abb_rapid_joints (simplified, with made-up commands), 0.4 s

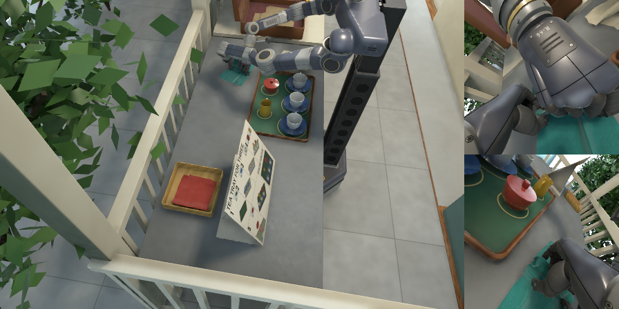R joints 46 54 -88 78 87 -62 -69, 484 -106 15, 11 1 -99, -1 100 1, 21, tips 14 20 124, 15 69 125, 6 43 70, -10 41 62, -22 40 56. L joints -16 70 -80 15 112 -58 -76, 578 -126 14, 0 1 -100, 2 100 1, 0, tips 16 -38 123, 17 -54 123, 7 -45 63, -10 -43 56, -22 -42 51. Torso joints 594. Base. Camera 309 1349 1270, 10 -56 -82, -98 -17 0
T_ROB_R: MoveAbsJ [46.0,54.4,-88.3,78.3,86.6,-61.8,-69.0], v10, fine, tool0;
T_ROB_R: g_MoveTo 21.2;
T_ROB_R: Set_thumb [14.4,20.3,124.0];
T_ROB_R: Set_index [15.4,69.5,124.8];
T_ROB_R: Set_middle [6.5,43.4,69.7];
T_ROB_R: Set_ring [-10.1,41.1,62.2];
T_ROB_R: Set_little [-21.6,40.0,56.4];
T_ROB_L: MoveAbsJ [-15.7,69.6,-80.2,15.1,112.3,-58.1,-75.9], v10, fine, tool0;
T_ROB_L: g_MoveTo 0.0;
T_ROB_L: Set_thumb [15.7,-38.1,122.9];
T_ROB_L: Set_index [16.8,-54.3,123.2];
T_ROB_L: Set_middle [6.9,-45.0,62.9];
T_ROB_L: Set_ring [-9.9,-43.1,55.9];
T_ROB_L: Set_little [-22.1,-42.1,51.3];
Set_torso [594.4];
Set_base [0.0,0.0,0.0];

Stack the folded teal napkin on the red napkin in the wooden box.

T_ROB_R: MoveAbsJ [46.0,54.1,-88.2,78.1,86.8,-61.7,-69.4], v10, fine, tool0;
T_ROB_R: g_MoveTo 26.6;
T_ROB_R: Set_thumb [15.3,19.1,124.9];
T_ROB_R: Set_index [15.4,75.2,124.8];
T_ROB_R: Set_middle [6.5,43.5,74.3];
T_ROB_R: Set_ring [-10.0,40.0,65.8];
T_ROB_R: Set_little [-21.0,39.1,59.4];
T_ROB_L: MoveAbsJ [-15.9,69.6,-80.1,14.8,112.4,-58.2,-76.0], v10, fine, tool0;
T_ROB_L: Set_thumb [16.2,-42.2,121.5];
T_ROB_L: Set_index [17.1,-50.8,122.1];
T_ROB_L: Set_middle [6.9,-44.6,63.1];
T_ROB_L: Set_ring [-10.1,-42.9,56.3];
T_ROB_L: Set_little [-21.8,-42.1,51.4];
Set_base [0.1,-0.2,0.0];
